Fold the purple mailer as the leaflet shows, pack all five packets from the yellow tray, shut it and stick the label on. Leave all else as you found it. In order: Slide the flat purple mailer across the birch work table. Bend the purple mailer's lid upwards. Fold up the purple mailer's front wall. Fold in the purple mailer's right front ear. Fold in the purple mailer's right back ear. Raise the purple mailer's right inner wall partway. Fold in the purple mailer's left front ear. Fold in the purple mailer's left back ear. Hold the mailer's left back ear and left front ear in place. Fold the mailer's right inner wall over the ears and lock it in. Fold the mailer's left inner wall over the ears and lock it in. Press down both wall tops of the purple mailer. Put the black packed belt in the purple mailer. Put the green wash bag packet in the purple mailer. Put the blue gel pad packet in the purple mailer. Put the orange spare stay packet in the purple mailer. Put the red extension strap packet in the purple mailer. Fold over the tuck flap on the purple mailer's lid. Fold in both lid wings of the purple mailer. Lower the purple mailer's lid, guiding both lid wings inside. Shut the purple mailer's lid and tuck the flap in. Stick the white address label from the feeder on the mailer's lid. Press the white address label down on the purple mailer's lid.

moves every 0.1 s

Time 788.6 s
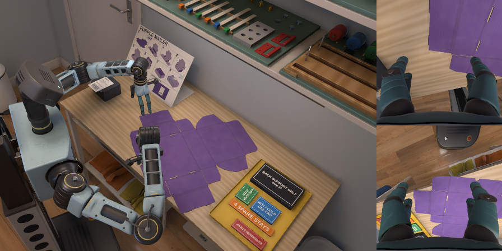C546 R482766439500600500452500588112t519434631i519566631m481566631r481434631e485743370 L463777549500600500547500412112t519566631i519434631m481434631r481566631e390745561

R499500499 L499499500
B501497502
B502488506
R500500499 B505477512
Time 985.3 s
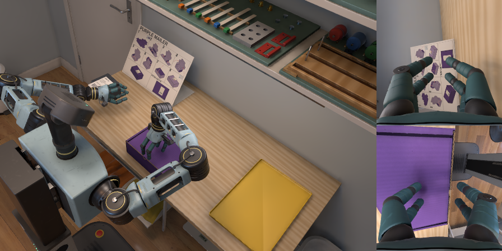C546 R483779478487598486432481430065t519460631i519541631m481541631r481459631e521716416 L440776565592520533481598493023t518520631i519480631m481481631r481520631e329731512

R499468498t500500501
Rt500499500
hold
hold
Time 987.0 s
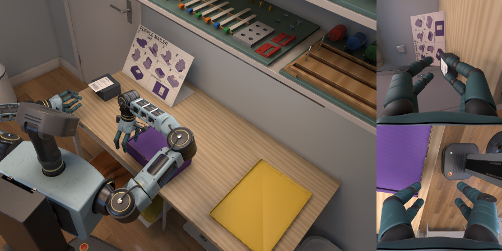C546 R452771480493599484460483410065t519459631i519541631m481541631r481459631e510712433 L383776546575520563484598487023t518520631i519480631m481481631r481520631e297731459

B488493536
B494497519
hold
hold
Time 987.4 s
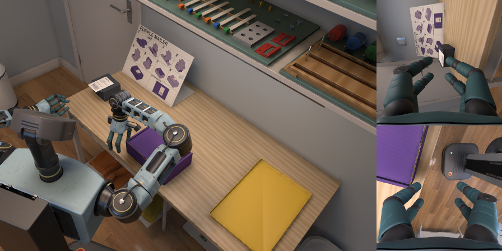C546 R447771479494599484466483407065t519459631i519541631m481541631r481459631e507712437 L373776540571520568485598486023t518520631i519480631m481481631r481520631e293731448

hold
hold
hold
hold
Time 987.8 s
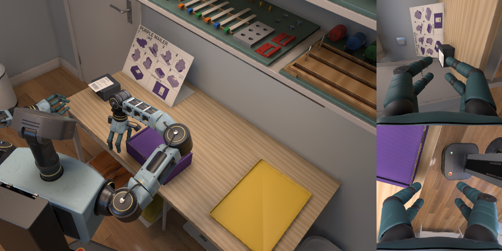C546 R447771479494599484466483407065t519459631i519541631m481541631r481459631e507712436 L373776541571520568485598486023t518520631i519480631m481481631r481520631e293731448

hold
L510500523
L519499547
L527500567
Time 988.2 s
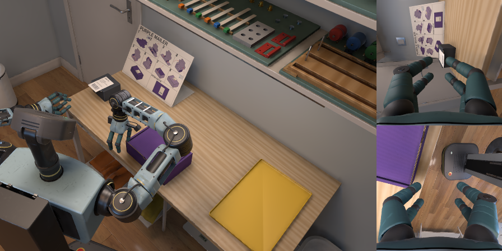C546 R447771479494599484466483407065t519459631i519541631m481541631r481459631e507712436 L375776546571520567485598486023t518520631i519480631m481481631r481520631e295734452

L530500576
L531499579
L530496575500498501500
L523495555
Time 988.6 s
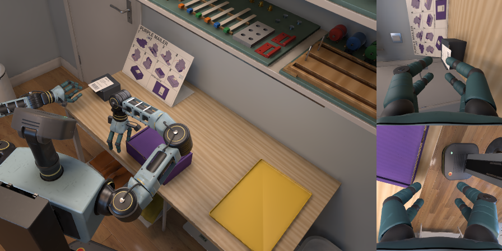C546 R447771479494599484466483407065t519459631i519541631m481541631r481459631e507712436 L383777570572520567486598486023t518520631i519480631m481480631r481520631e308741470

hold
hold
hold
hold
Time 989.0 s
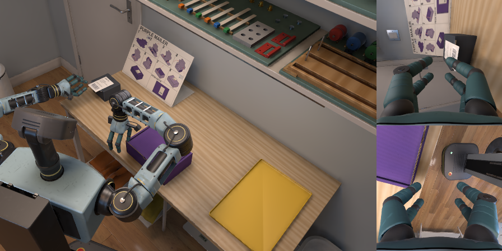C546 R447771479494599484466483407065t519459631i519541631m481541631r481459631e507712436 L386776578571521568485598486023t518520631i519480631m481480631r481520631e314740476

L501499500
hold
hold
R522498497501503499500t500494500i500506500m500506500r500494500 L503515503504501495500i500502500m500502500r500498500
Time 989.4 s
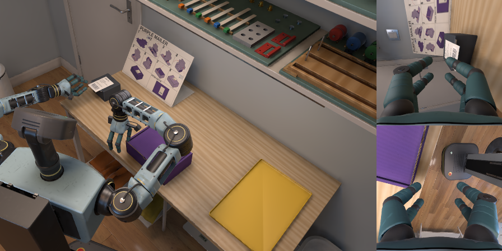C546 R447771479494598484466483407065t519459631i519541631m481541631r481459631e507712436 L386776579570521568485598486023t518520631i519480631m481480631r481520631e314740476

R543496496503507498500t500482500i500518500m500518500r500482500 L506530508509502490500i500501500m500501500r500499500e524539506
R562495496503510498500t500477500i500524500m500525500r500475500 L512543514512502487500
R570495496504511498500i500520500 L516544519512500487500t500499500
R572495495504511498500t500490499i500512499 L520534520
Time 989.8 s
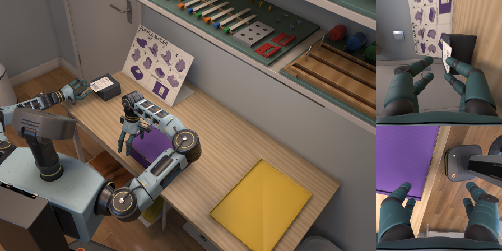C546 R459770479494599487460486410102t519440631i519558632m481559632r481441632e516712428 L388784582574509567493600494022t518520631i519481631m481481631r481519631e323753479

R572495495504511497500t500497500 L521521518505499494500
R572494494503511496500 L516508512
R572494494503511496500 L510502506
R572494495503511496500
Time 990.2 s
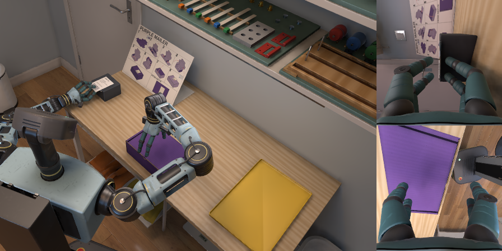C546 R484768479495600492448491415112t519434631i519566631m481566631r481434631e525714417 L394791588574500567500600500021t518519631i519481631m481481631r481519631e337759483

R572495495504511497500
R572495495504511497500e512503473
R573495495504511497500
R572495495504511496500
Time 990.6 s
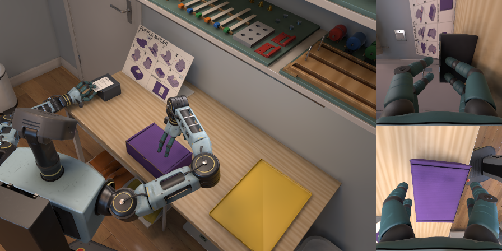C546 R506767479497600497438495422112t519434631i519566631m481566631r481434631e530715407 L394792588573500568500600500021t518519631i519481631m481481631r481519631e337759483

R569495495503511496500
R551496496
R530497497501505498500
hold
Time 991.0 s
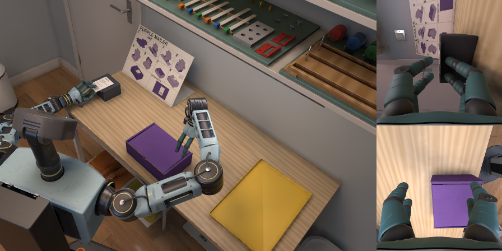C546 R524766479499600499431499428112t519434631i519566631m481566631r481434631e532717403 L395791588573500568500600500021t518519631i519481631m481481631r481519631e337759483

R503499499501501499500
hold
R500499500
hold
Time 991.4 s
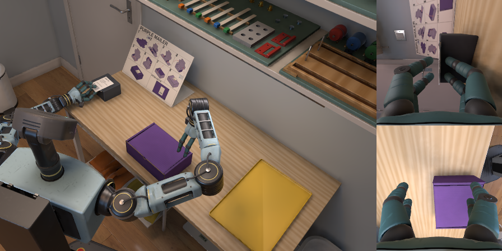C546 R525766479500600500430500428112t519434631i519566631m481566631r481434631e532717402 L394791588573500568500600500021t518519631i519481631m481481631r481519631e337759483

hold
L499499498
hold
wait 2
Lt500496500i500505500m500505500r500495500
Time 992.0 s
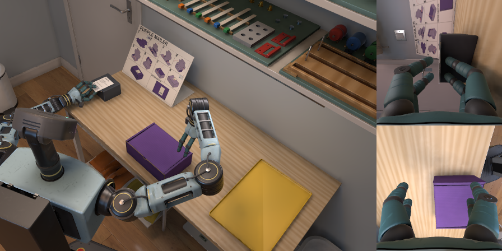C546 R525766479500600500430500428112t519434631i519566631m481566631r481434631e532717402 L394791588573500568500600500021t518519631i519481631m481481631r481519631e337759483

hold
Lt500496500i500505500m500505500r500495500
Lt500496500i500505500m500505500r500495500
Lt500496500i500505500m500505500r500495500
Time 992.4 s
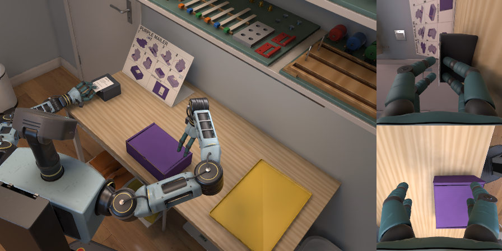C546 R525766479500600500430500428112t519434631i519566631m481566631r481434631e532717402 L394792588573500568500600500011t518514631i519486631m481487631r481513631e337759483

Lt500496500i500505500m500505500r500495500
Lt500496500i500505500m500505500r500495500
Lt500496500i500505500m500505500r500495500
Lt500496500i500505500m500505500r500495500
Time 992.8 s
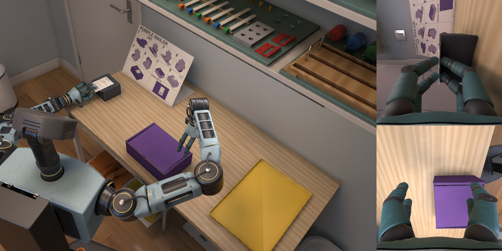C546 R525766479500600500430500428112t519434631i519566631m481566631r481434631e532717402 L394791588573500568500600500001t518509631i519492631m481492631r481508631e337759483

Lt500496500m500501500
Lt500499499i500503498m500504498r500496498
Lt500495497i500509495m500510495r500490495
Lt500492496i500515492m500516492r500485492
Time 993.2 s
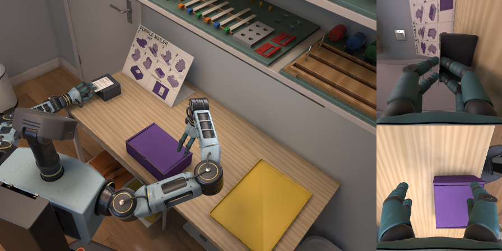C546 R525766479500600500430500428112t519434631i519566631m481566631r481434631e532717402 L394791588573500568500600500000t518507630i519493631m481493631r481507631e337759483

Lt500491496i500516492m500517491r500483491
hold
L499499498
Lm500515492
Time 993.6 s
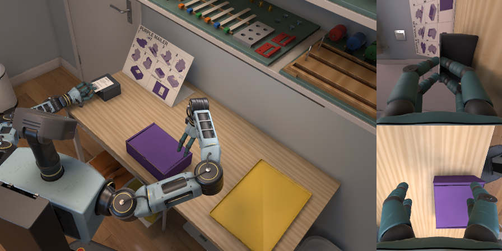C546 R525766479500600500430500428112t519434631i519566631m481566631r481434631e532717402 L394791588573500568500600500000t518506630i519494631m481494631r481506631e337759483

hold
hold
Le502505498
hold
L498497497e499509495
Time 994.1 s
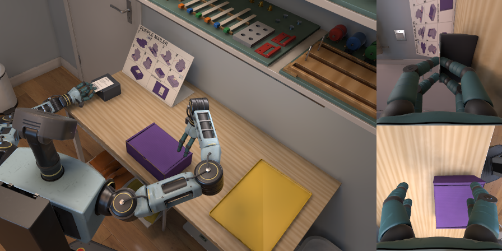C546 R525766479500600500430500428112t519434631i519566631m481566631r481434631e532717402 L394791588573500568500600500000t518506630i519494631m481494631r481506631e337760483

L495491495
L492479491
L489456486
L494441477500500501500
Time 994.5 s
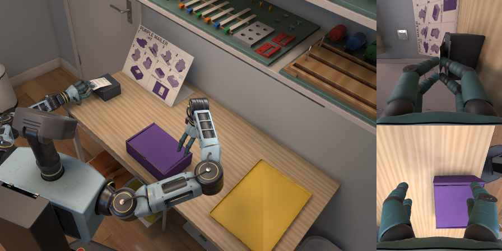C546 R525766479500600500430500428112t519434631i519566631m481566631r481434631e532717402 L392784586573500568500600500000t518506630i519495631m481494631r481506631e330759480

L512444463499500502500
R500500499 L531459448498500502500
L548476437498500503500
L556487432497500503500
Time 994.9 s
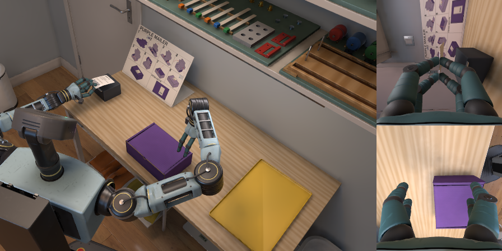C546 R525766479500600500430500428112t519434631i519566631m481566631r481434631e532717402 L402772571572504569497600497000t518506630i519495631m481494631r481506631e317757473

L558493430497500504500
L558496430497500503500
L557497431498500503500
L556497432498499503500e531546480
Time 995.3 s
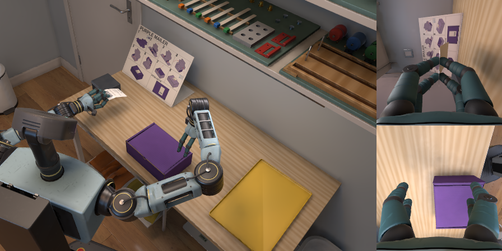C546 R525766479500600500430500428112t519434631i519566631m481566631r481434631e532717402 L422772551572509569493600494000t518506630i519495631m481494631r481506631e321771466

L556497432497499503500
L557496432497499503500
L557496432497499503500
L558496432497499503500
